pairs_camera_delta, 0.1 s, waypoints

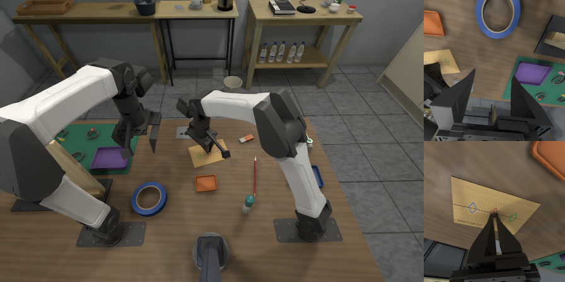R -13 41 760, -8 51 85, -67 60 -42, 8. L -222 28 601, -1 59 81, -100 0 -1, 75. Camera 639, 0 -62 -79

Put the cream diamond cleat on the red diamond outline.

R: rotation rx=+0.5 ry=-0.4 rz=+0.3 grip=+5 | L: position x=+1 y=-1 z=+0
